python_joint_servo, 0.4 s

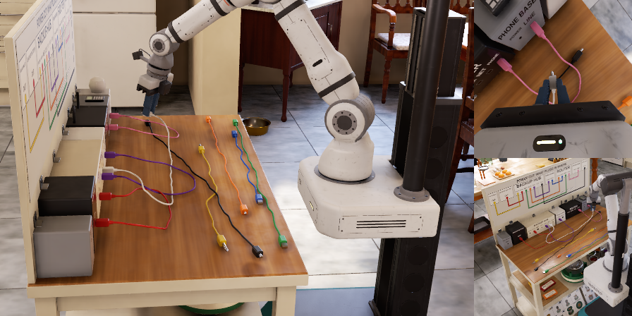R joints 29 30 97 -3 38 10, 592 -301 837, 22 -16 -96, -60 -80 0, 14. Torso joints 347. Base. Camera 555 1654 1471, -11 -92 -37, -99 11 3
arm.servo_j([0.502, 0.525, 1.689, -0.056, 0.658, 0.180])
arm.gripper.move(0.014)
torso.move(0.347)
base.move(0.000, 0.000, 0.000)

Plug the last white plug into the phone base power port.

arm.servo_j([0.512, 0.598, 1.561, 0.078, 0.710, -0.246])
arm.gripper.move(0.000)
